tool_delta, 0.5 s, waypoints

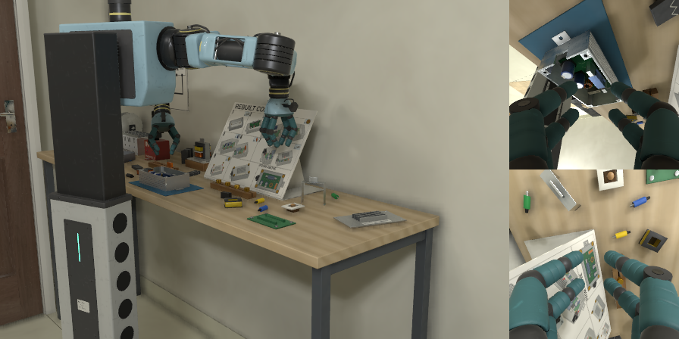R 71 280 1693, 0 100 0, -86 0 -51, 22, tips 19 -19 131, 19 19 131, -19 19 131, -19 -19 131. L -321 348 1963, 11 85 -52, 97 2 23, 35, tips 18 26 131, 19 -26 131, -19 -26 131, -19 26 131. Base. Camera 461, 0 21 98, 100 1 0

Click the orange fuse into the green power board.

R500500500500500500499i500500500m500501500r500499500 L613530437471493461499t500500500i500500500m500500500r500500500 B500500500
